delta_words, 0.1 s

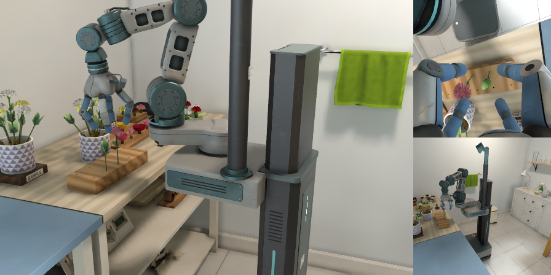R -295 371 1289, 12 99 10, -99 13 -11, 76, tips 0 -47 157, 47 0 158, 0 47 157, -47 0 158. Base. Camera 1385, 0 31 95, 100 -1 0

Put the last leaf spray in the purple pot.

R left 5 down 9 away 4 tipaway 0 close 16t500512500i488500500m500488500r511500500 B500500500
